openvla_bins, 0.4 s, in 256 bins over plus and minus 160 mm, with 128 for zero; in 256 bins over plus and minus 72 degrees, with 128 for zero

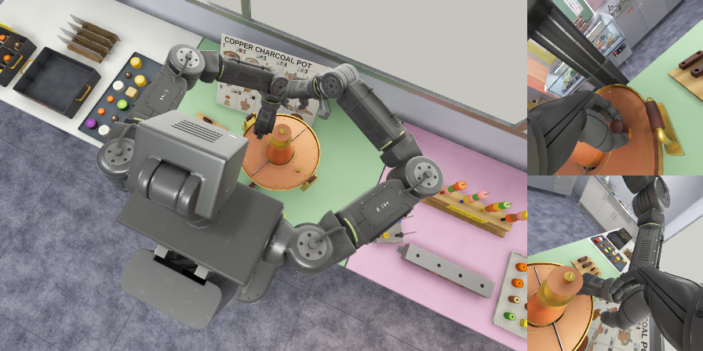R 89 -213 940, -1 23 97, -94 -35 7, 30, tips 13 18 105, 20 61 105, 6 60 105, -9 34 55, -18 33 50. L -7 -162 1121, 1 27 96, 38 -89 24, 18, tips 14 -22 104, 20 -52 105, 5 -54 105, -9 -36 47, -18 -35 43. Base. Camera 1228, 0 -26 -96

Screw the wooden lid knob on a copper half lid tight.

129 129 128 128 128 128 96 128 128 128 128 128 128 128 128 128 128 128 128 128 128 128 127 127 126 128 132 148 11 127 127 127 128 128 128 128 127 128 128 128 128 128 128 128 128 128 128
